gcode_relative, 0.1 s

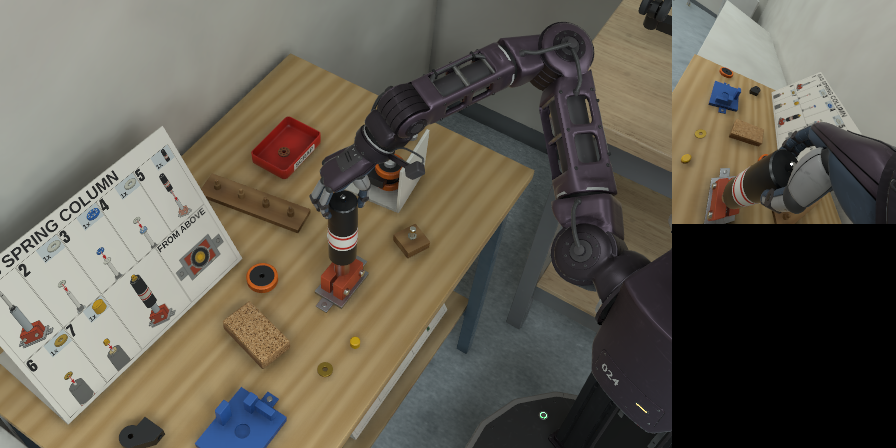R 295 -475 235, 0 0 -100, 96 -28 0, 43, tips 13 11 105, 20 66 105, 5 66 106, -8 36 47, -18 35 43. Base. Camera 752 194 1283, -33 -49 -80, -83 55 0

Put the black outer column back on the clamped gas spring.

G91 G1 X0.0 Y0.0 Z0.0 A0.0 B0.0 C0.0 S51.3
M100 (thumb) -0.2 -2.9 0.1
M100 (index) -0.9 2.5 0.1
M100 (middle) 0.0 2.5 0.2
